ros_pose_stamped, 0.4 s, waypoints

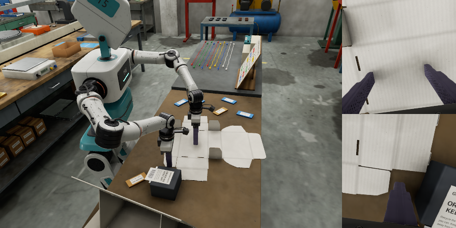R 383 -257 843, 0 0 -100, 0 -100 0, 0. L 504 -7 825, 0 1 -100, -1 -100 -1, 104. Base. Camera 539 -1128 1700, -13 83 -54, 99 12 -5
right_pose: {position: {x: 0.3832, y: -0.2565, z: 0.8428}, orientation: {x: -1.000, y: 0.001, z: -0.001, w: 0.002}}
right_gripper: {position: 0.0000}
left_pose: {position: {x: 0.5040, y: -0.0067, z: 0.8246}, orientation: {x: -1.000, y: 0.003, z: 0.000, w: 0.005}}
left_gripper: {position: 0.1036}
base: {forward: 0.0000, left: 0.0000, turn_left: 0.000}

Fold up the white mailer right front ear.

right_pose: {position: {x: 0.3836, y: -0.2561, z: 0.8424}, orientation: {x: -1.000, y: 0.001, z: 0.001, w: 0.000}}
left_pose: {position: {x: 0.5040, y: -0.0065, z: 0.8013}, orientation: {x: -1.000, y: 0.002, z: -0.002, w: 0.004}}
base: {forward: -0.0002, left: 0.0001, turn_left: 0.000}
